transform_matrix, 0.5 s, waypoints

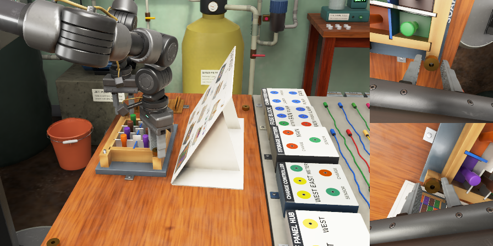R 536 -172 75, 0 -1 -100, -48 88 -1, 38. L 416 85 74, 0 0 -100, -99 17 0, 37. Base. Camera 604 -1092 624, 1 89 -45, 100 -2 -2
right matrix: -0.879 -0.477 -0.004 0.536 -0.476 0.879 -0.011 -0.172 0.009 -0.008 -1.000 0.075; gripper: 0.038
left matrix: -0.167 -0.986 -0.001 0.416 -0.986 0.167 -0.002 0.085 0.002 0.001 -1.000 0.074; gripper: 0.037
base: 0.000 0.000 0.000

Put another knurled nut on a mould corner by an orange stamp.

right matrix: -0.856 -0.517 -0.004 0.531 -0.517 0.856 -0.011 -0.178 0.009 -0.007 -1.000 0.091; gripper: 0.044
left matrix: -0.169 -0.986 -0.002 0.416 -0.986 0.169 0.000 0.090 0.001 0.002 -1.000 0.090; gripper: 0.038
